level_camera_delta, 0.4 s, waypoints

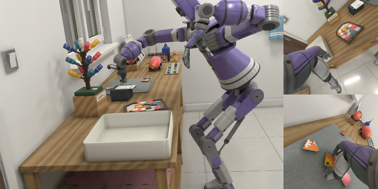R -198 543 2172, 1 100 -10, -5 10 99, 23, tips 17 20 107, 17 72 108, 6 44 67, -10 40 59. L 240 276 1455, 29 94 -15, 95 -30 -3, 96, tips 15 12 123, 21 -106 124, 4 -106 125, -12 -107 122. Base. Camera 560, -3 27 96, 99 11 0

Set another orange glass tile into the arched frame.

R508453467500493500485t500510497i501490497m500501495r500502496 L500500500 B500500500
